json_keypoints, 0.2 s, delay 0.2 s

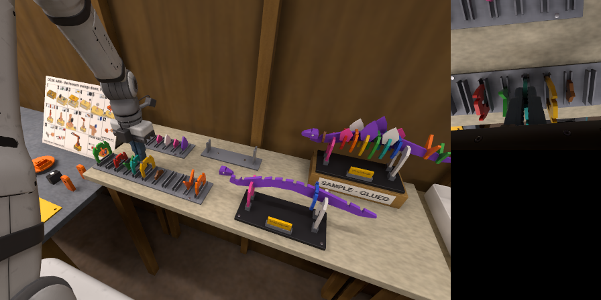R 490 255 54, 0 0 -100, 0 -100 0, 5. Base. Camera 109 -178 471, 74 29 -61, 37 -93 1
{"arm": {"points": [490.9, 255.2, 174.0, 490.3, 267.9, 54.0, 490.3, 242.5, 54.0]}, "base": [0.0, 0.0, 0.000]}

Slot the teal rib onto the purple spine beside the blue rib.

{"arm": {"points": [491.8, 252.6, 219.1, 491.2, 262.8, 99.1, 491.2, 242.4, 99.1]}, "base": [0.1, 0.0, 0.000]}
